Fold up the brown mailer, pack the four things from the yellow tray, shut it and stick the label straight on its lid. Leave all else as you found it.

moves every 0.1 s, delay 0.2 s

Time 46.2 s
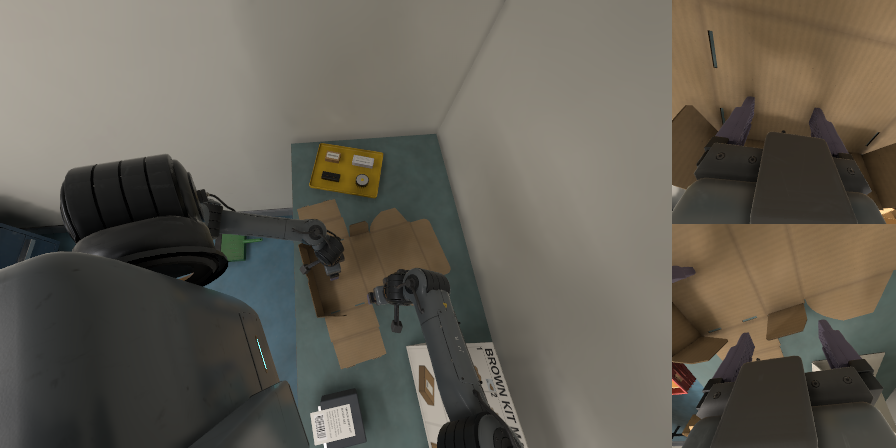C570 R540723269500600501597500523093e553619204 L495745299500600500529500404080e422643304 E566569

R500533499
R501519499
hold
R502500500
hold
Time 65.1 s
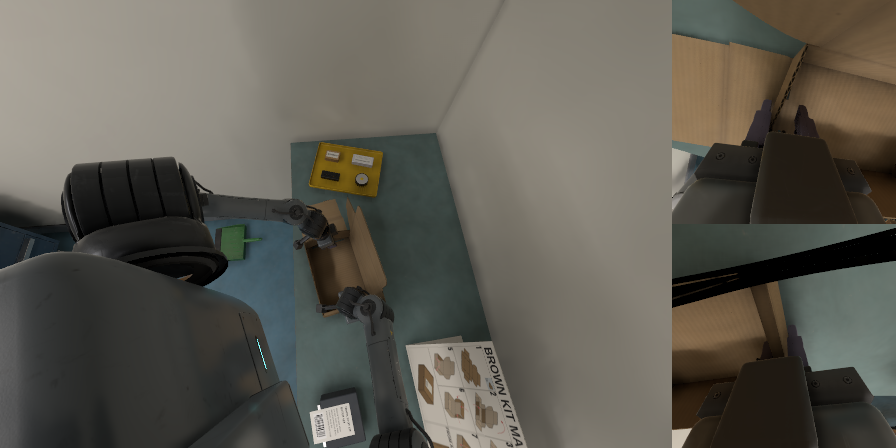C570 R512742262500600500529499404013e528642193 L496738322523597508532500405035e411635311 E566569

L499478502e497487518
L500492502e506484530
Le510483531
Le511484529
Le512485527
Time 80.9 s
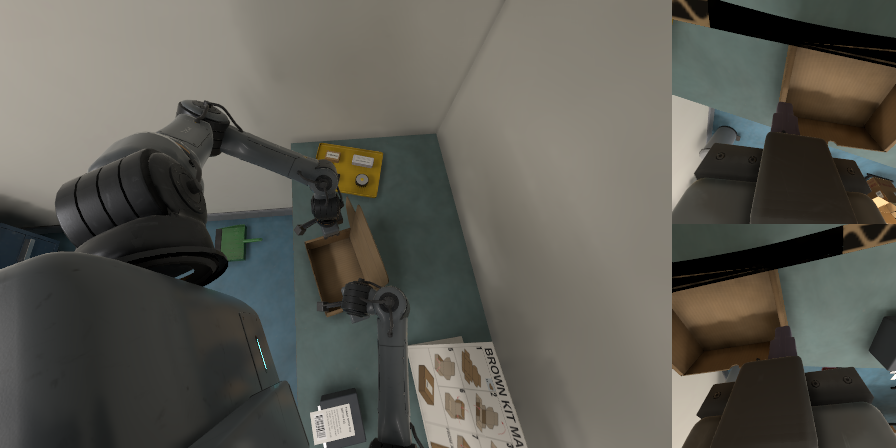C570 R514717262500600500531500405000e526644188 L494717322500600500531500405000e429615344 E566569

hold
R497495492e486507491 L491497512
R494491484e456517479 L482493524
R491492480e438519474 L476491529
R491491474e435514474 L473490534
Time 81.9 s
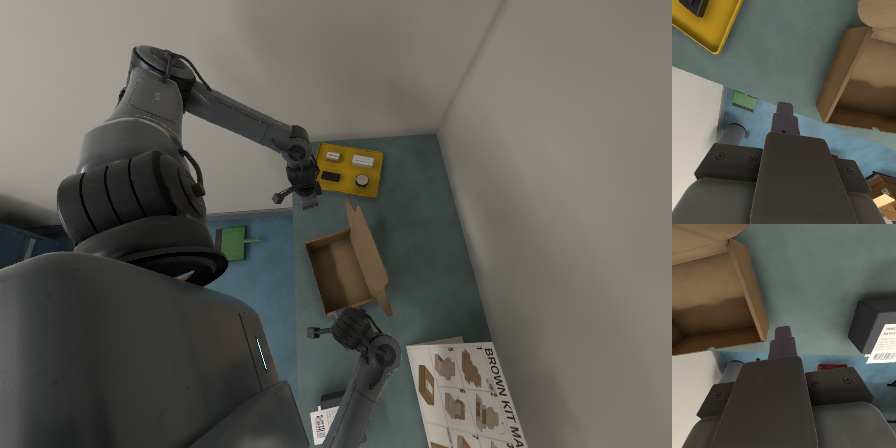C570 R508709245500600501531501405000e491652172 L475709346500600500531500405000e419593352 E566569

R490487469e477494466 L468487542
R490487470e481492466 L469487542
R491487470e481490470 L469487541
R491488470 L468487541
R491488470 L468487541
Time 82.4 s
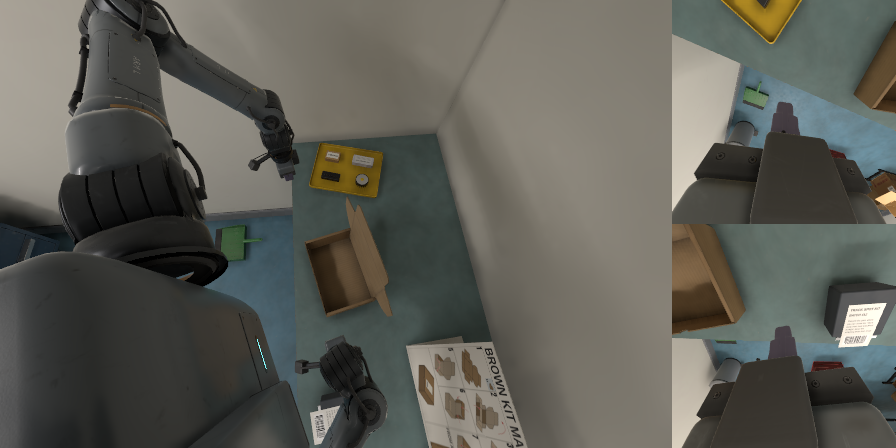C570 R503702228500600500532500405000e475649154 L458702369500600500531500405000e418572356 E566569

R492488472 L471488538
R495493483 L482493524
R498498494
hold
L500500500
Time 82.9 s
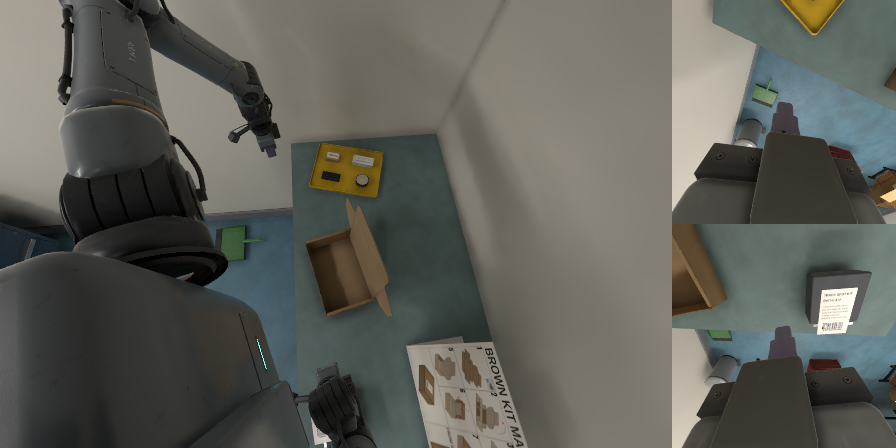C570 R499697215500600501532500405000e466643142 L444697387501600500531500405000e419562356 E566569

B501500500
B509498495
B523494488
B537490480
B546488475
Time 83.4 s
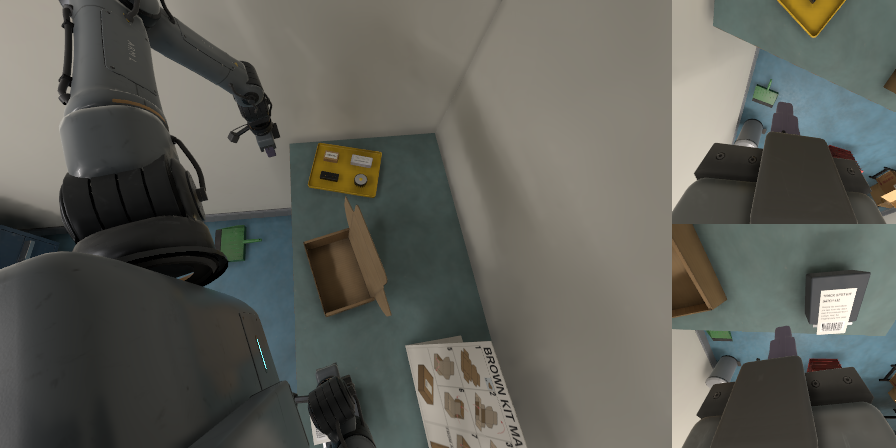C570 R498697215500600500531500405000e465642141 L443697387500600500531500405000e418562356 E566569

B549487474
B545488476
B535491481
B520495489
hold
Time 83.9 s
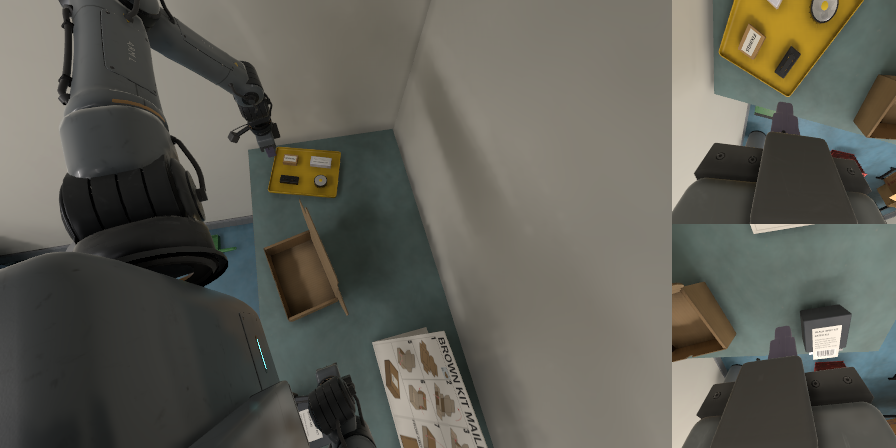C570 R500697215501600500532500405000e464643141 L445697387501600500531500405000e416562355 E566569

hold
hold
hold
hold
hold
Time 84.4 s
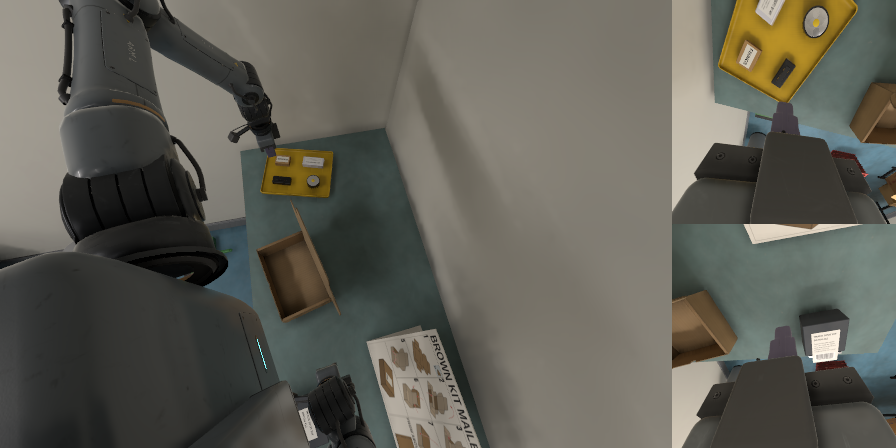C570 R499697215500600500531500405000e466642142 L444697387500600500531500405000e419562356 E566569

hold
R500504500e500504500 L500504500e500504500
R500512500e500512500 L500512500e500512500
R500519500e501519500 L500520500e500520500
R500524500e505522498 L500524500e499525500
R500525500e506522497 L500524500e499525500
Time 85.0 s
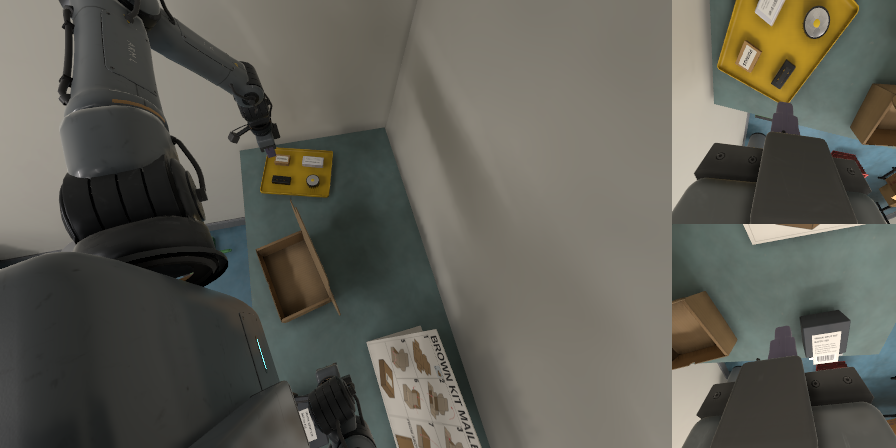C570 R499697215500600500531500405000e466643141 L444697387500600500531500405000e419562356 E566569

R500523500e503521498 L500523500e500523500
R500520500e499520500 L500520500e500520500
R500519500e497519501 L500518500e500518500
R500514500e492518503 L500514500e501514500
R500507500e492511503 L500507500e501506500
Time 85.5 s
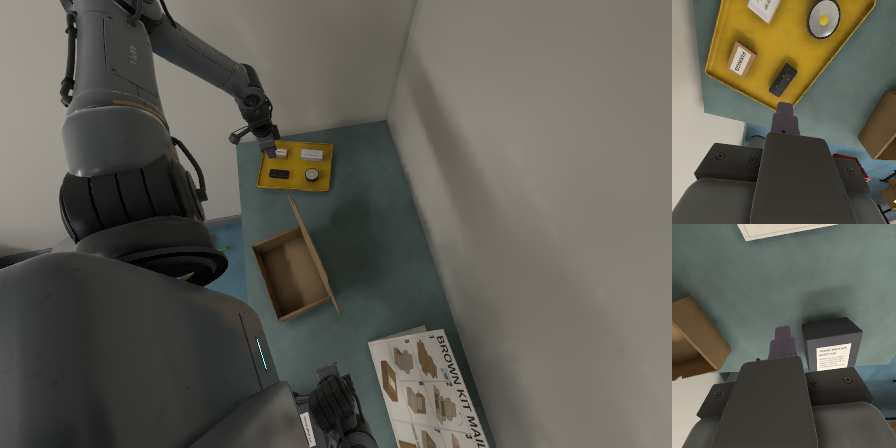C570 R499698215500600500532500405000e468643141 L444698387500600500531500405000e419564356 E566569

Re496503502
hold
R501500500
hold
L500501500500501500540
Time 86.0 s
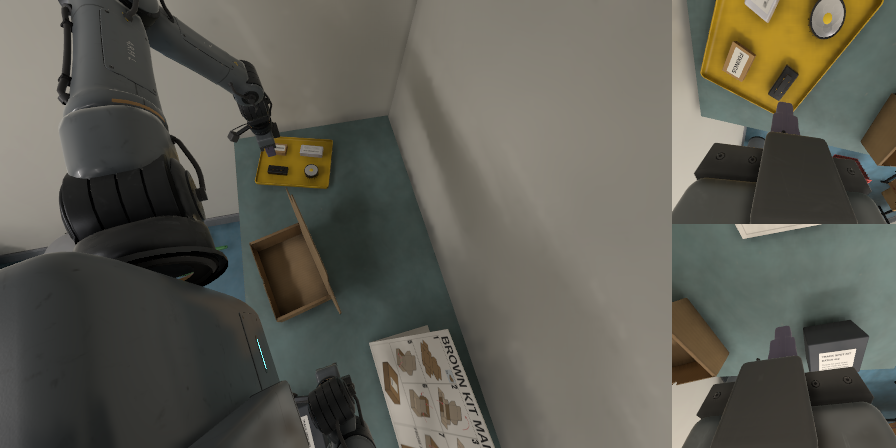C570 R499696215500600500531500405000e465642142 L444696387500600500531500405000e419562356 E566569

L500504500500507500540
L500507499500514500540
L499508499500517500540
L499508499500518501540
L500508499500518501533
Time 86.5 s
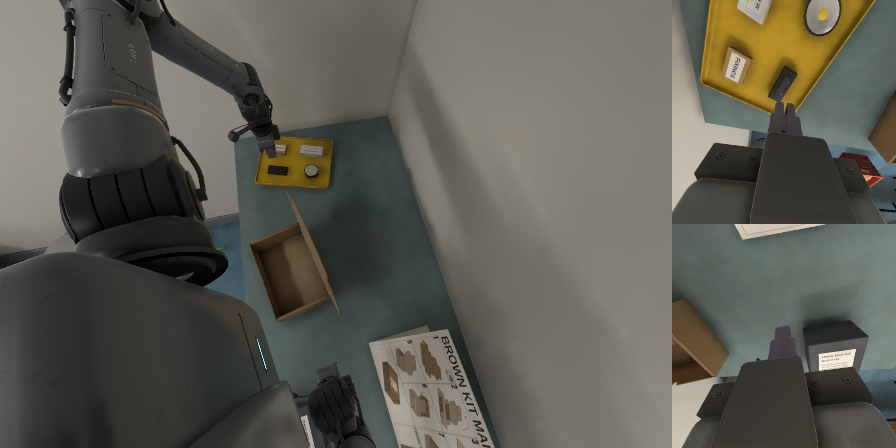C570 R499696215500600500531500405000e465642142 L444698386501600500521500402010e419564356 E566569

L500508499500517500500
L499506499500511500500
L500502500500504500500
hold
hold
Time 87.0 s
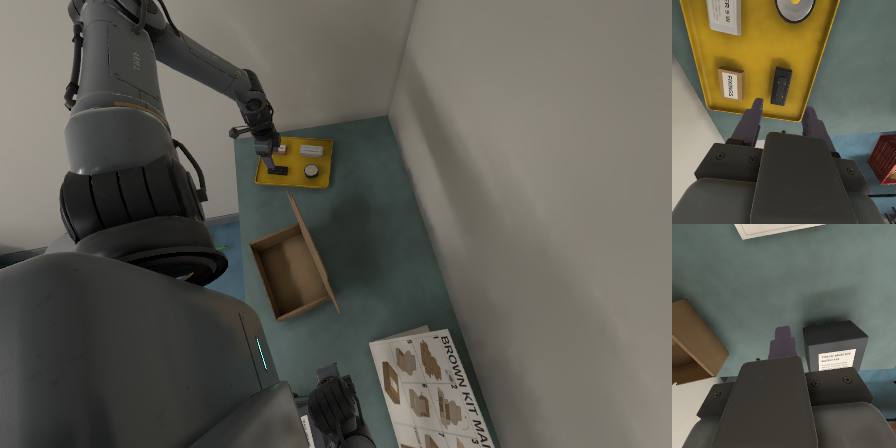C570 R499696215500600500531500405000e465642142 L444702386500600500490500400057e418568356 E566569

L500518503
L500536505
L500543502
L500540502
L500531502
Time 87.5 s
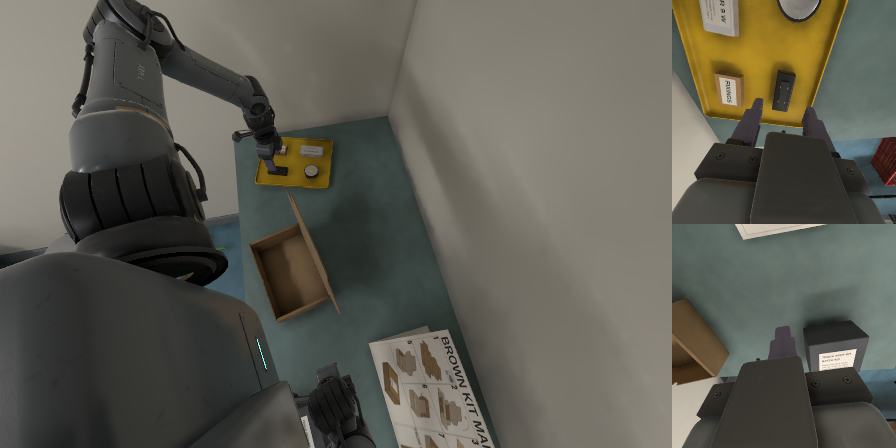C570 R499696215500600500532500405000e465642142 L444710387500600500490500401057e417578354 E566569

L500521501
L499510501
hold
hold
L500500500500500500497
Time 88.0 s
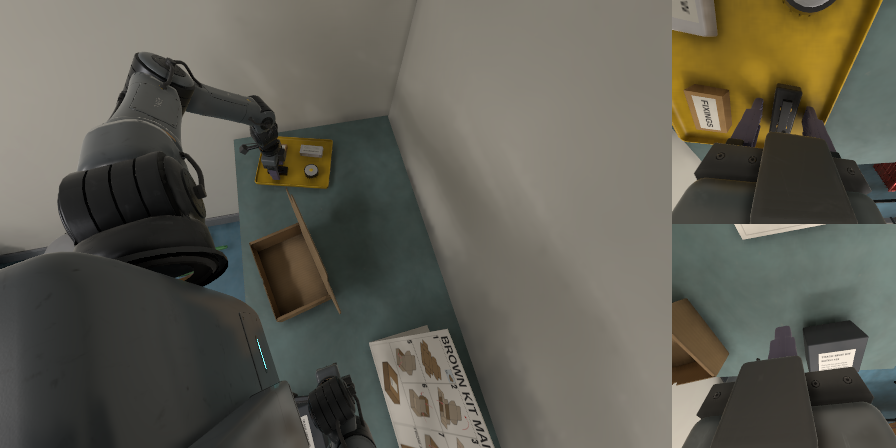C570 R499696215500600500531500405000e465642142 L444725388500600499490499401057e418595350 E566569

hold
hold
hold
L500500500500500500497
hold
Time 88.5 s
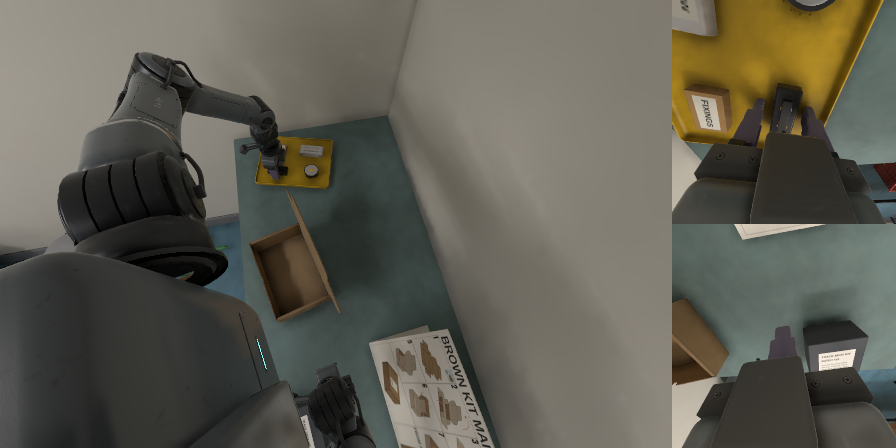C570 R499696215500600500531500405000e465642142 L444725388500600500490500401054e418595350 E566569

L500500500500500500497
hold
L500500500500500500497
hold
L500500500500500500497
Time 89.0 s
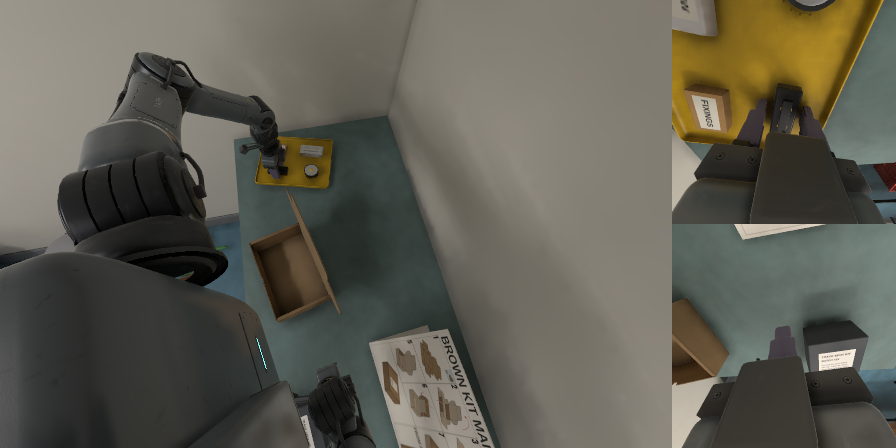C570 R499696215500600500531500405000e465642142 L444725388500600500490500401045e418595350 E566569

hold
L500500500500500500497
hold
L500500500500500500497
hold
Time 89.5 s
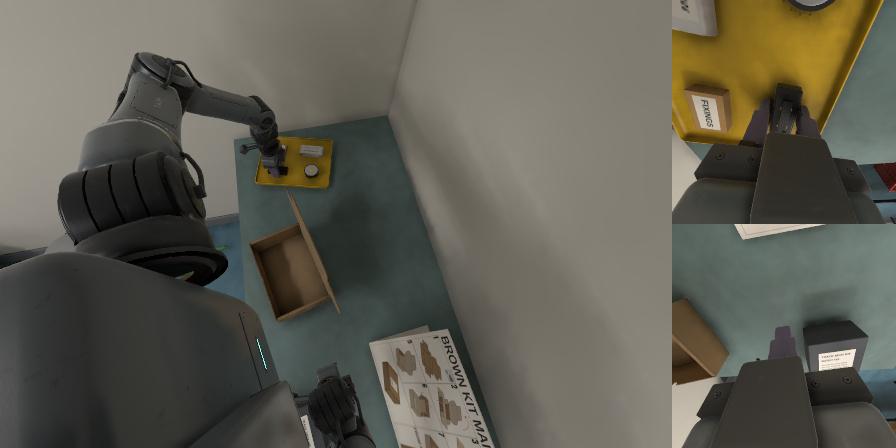C570 R499696215500600500531500405000e465642142 L444725388500600500490500401039e418595350 E566569

L500500500500500500497
hold
L500500500500500500497
hold
L500500500500500500497
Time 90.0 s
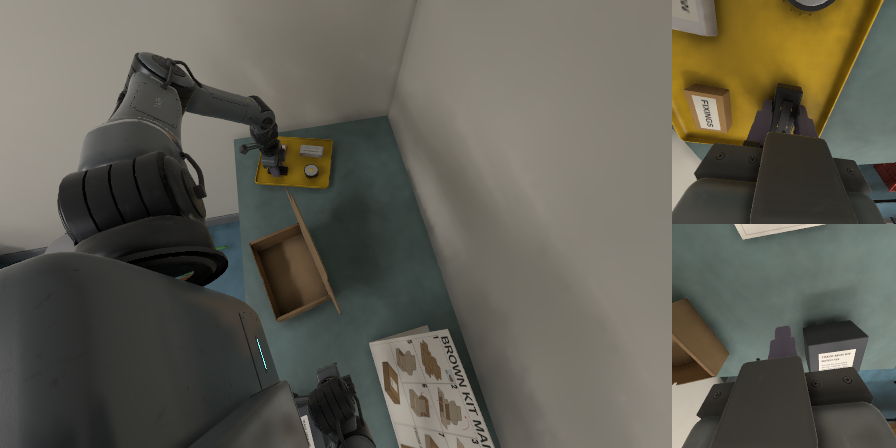C570 R499697215500600500531500405000e465642142 L444725388500600500490500401031e418595350 E566569

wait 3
L500487501
L500474499500499500497
L496461487501496500500
L494455469500493500500
L494462451499492500500
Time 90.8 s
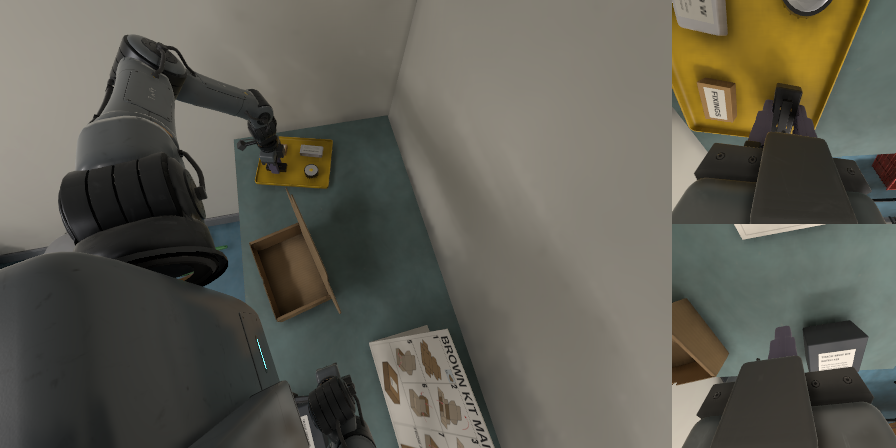C570 R499697215500600500531500405000e465642142 L444717387500600500491500400031e417589352 E566569

L495474440499491500500
L497482434499491500500
L499486434499492499500
L502489435500492499500
L505491435500491500500
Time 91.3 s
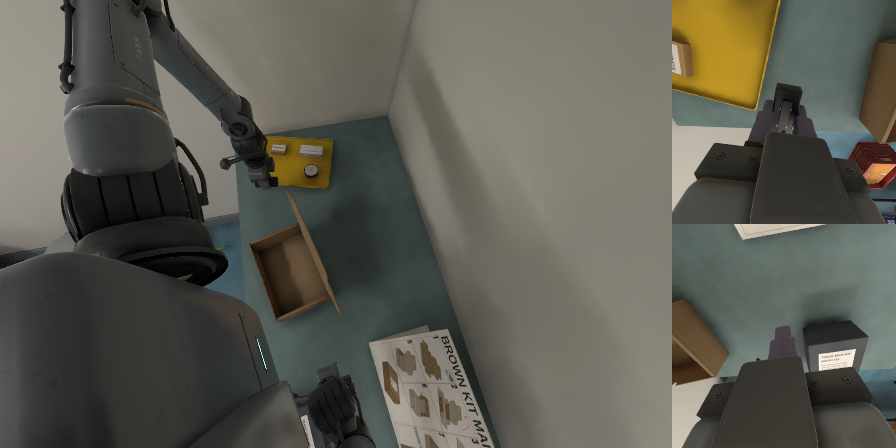C570 R499697215500600500532500405000e465642142 L441700357500600500507500400031e422558356 E566569

L508493434499491500500
L511494435499492500500
L513495435499492500500
L516496436500492500500
L519498437500492500500
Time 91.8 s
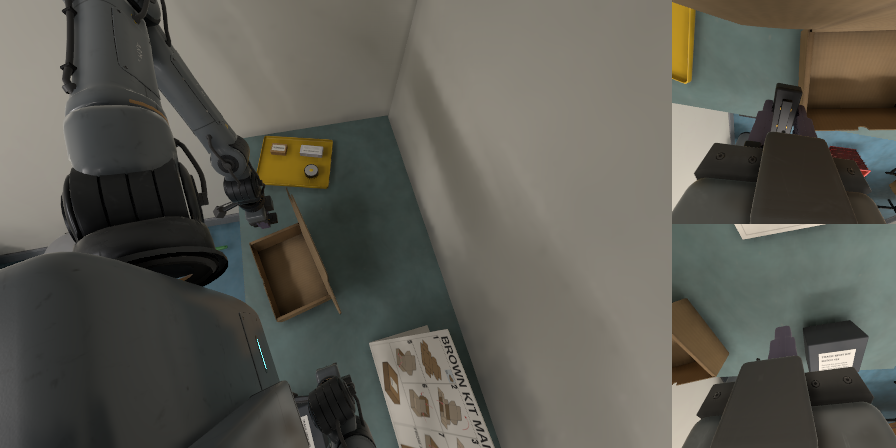C570 R499696215500600500531500405000e465642142 L446696321500600500524500403031e420560356 E566569

L521499438500491500500
L522501444500492500500
L523502450500493501500e506580475
L526508453500494501500e529585472
L532517453500497500500e553584466
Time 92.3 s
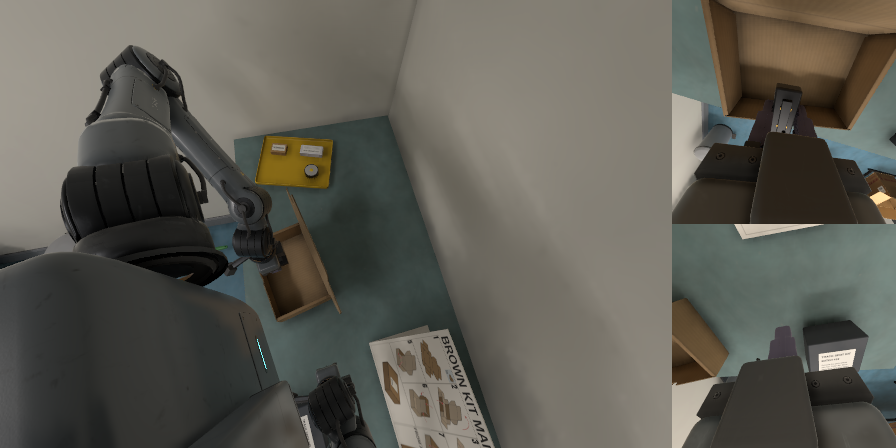C570 R499697215500600500531500405000e465642142 L457695288500600500539500408031e413592349 E566569

L527525463e547558473
L513531484e513518489
L499535499e493496502
L496539503e495493505
L500543502e502498503
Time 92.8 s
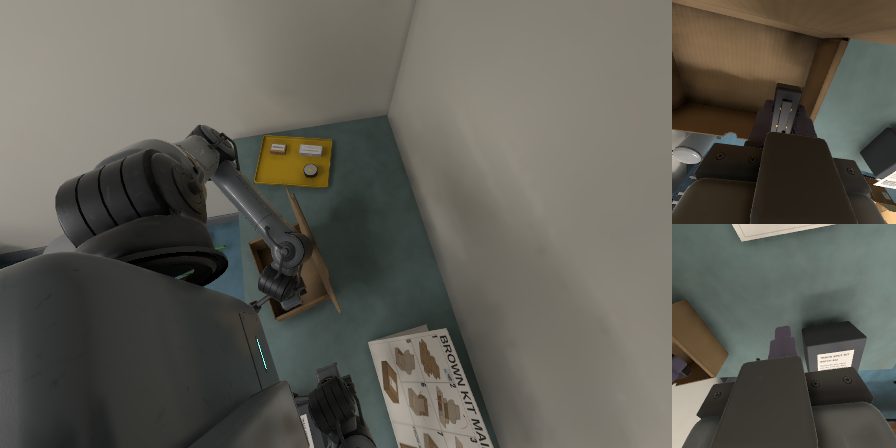C570 R499697215500600500531500405000e465643142 L469707270500600500543500410031e429625336 E566569

L500535502
L499522502
L498511502
hold
hold
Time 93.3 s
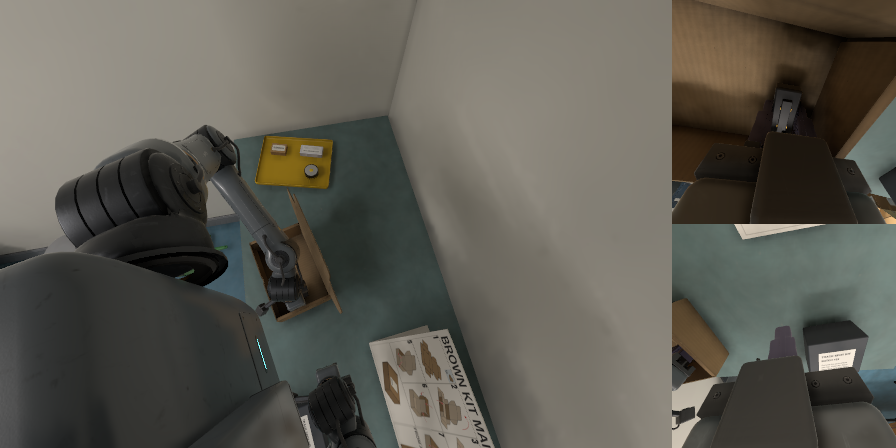C570 R499697215500600500531500405000e466642142 L469724270499600500542500409031e430625336 E566569

hold
L500500500
hold
L500500500500500500514
hold
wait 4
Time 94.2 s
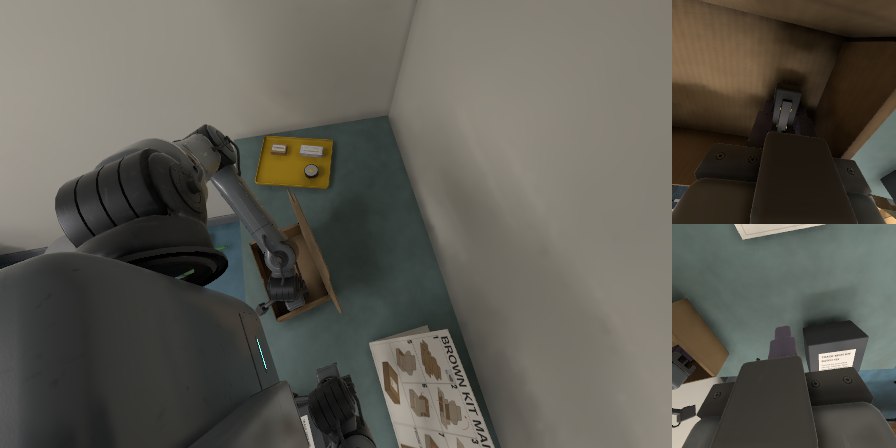C570 R499697215500600500531500405000e465642142 L468725271500600500542500409031e430625336 E566569

L500489500
L500467499
L499455499
L499458500e498502498
L500464500e510509496
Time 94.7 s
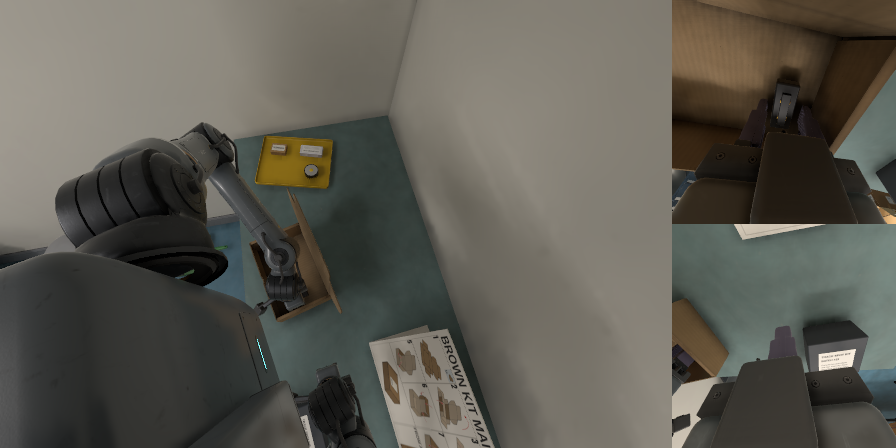C570 R499697215500600500531500405000e465642142 L468718270500600500542500409045e428624337 E566569

L496471506e507504499
L483482518e478477513
L470490528e456449524
L467494534500500501537e457434527
L472497536e472432525
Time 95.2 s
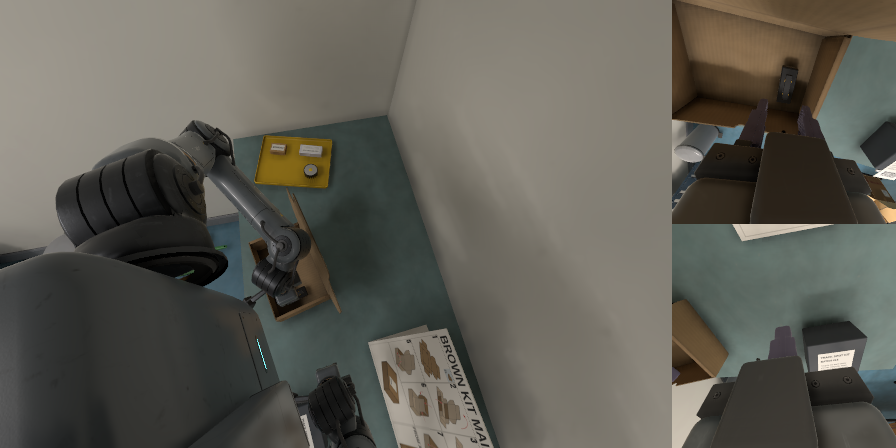C570 R499697215501600500531500405000e465642142 L465700273500600500543500409045e424620338 E566569

L475499538
L475501546
L473502554500501499500
L476502558
L481502560
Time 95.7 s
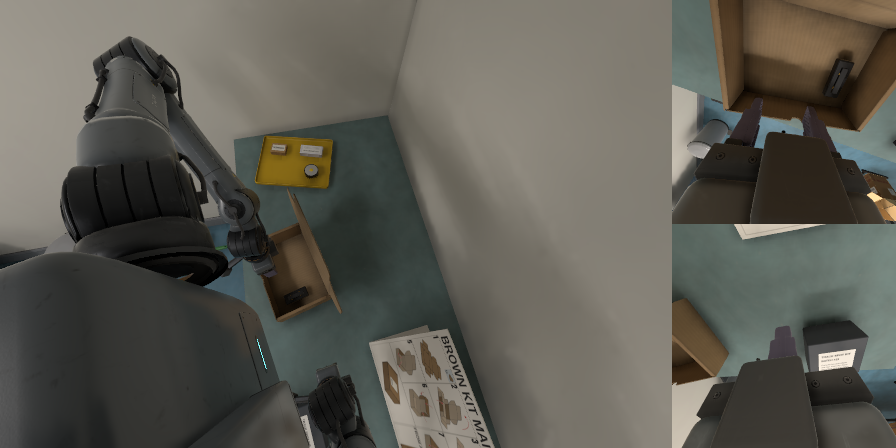C570 R499697215500600500531500405000e465642142 L449699294499600500543500410066e413585351 E566569

L488502561
L493501562
L501501563
L507501562
L515501560
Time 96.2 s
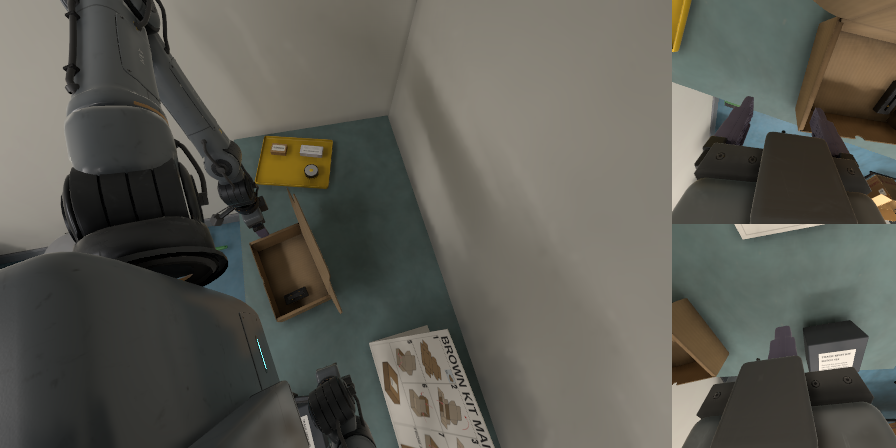C570 R499697215500600500531500405000e465642142 L439700328500600499542500409082e419561356 E566569

L522501558
L529500555
L534500552501500500500
L540500548
L545501544
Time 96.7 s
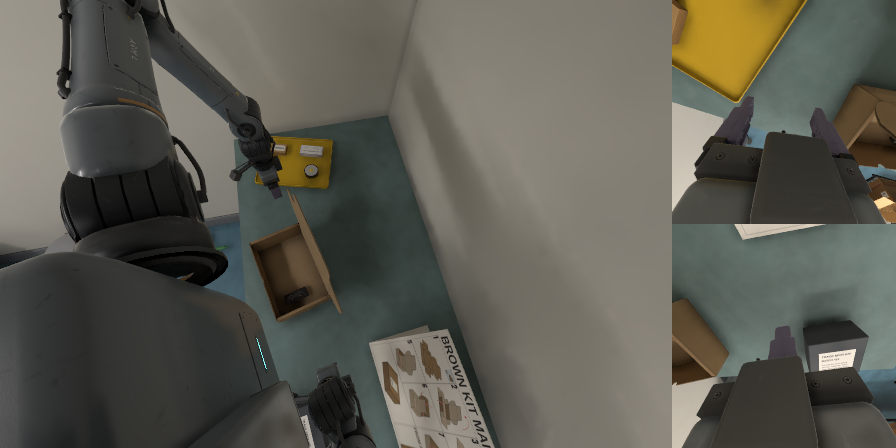C570 R499697215500600500531500405000e465642142 L449700361500600499542499409082e420561356 E566569

L548504539
L549508532
L534507518
L514503505
hold
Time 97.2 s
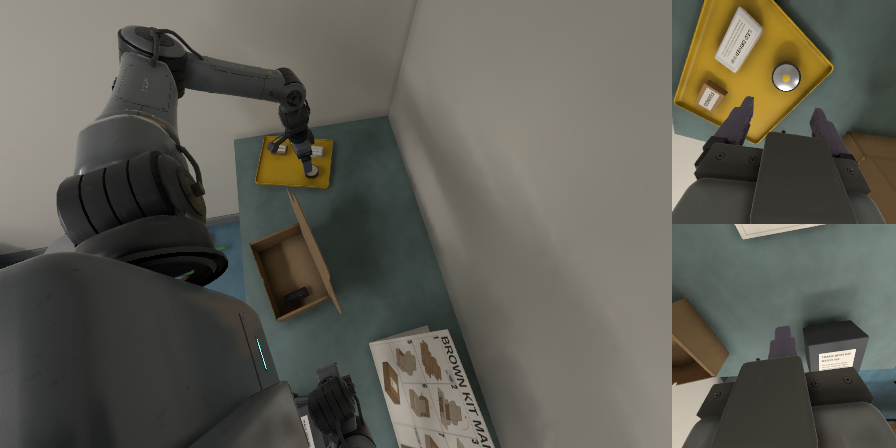C570 R499697215500600500531500405000e465642142 L474702384500600499542499409082e422590354 E566569

hold
L499518500
L498536500
L498543498
L498541500
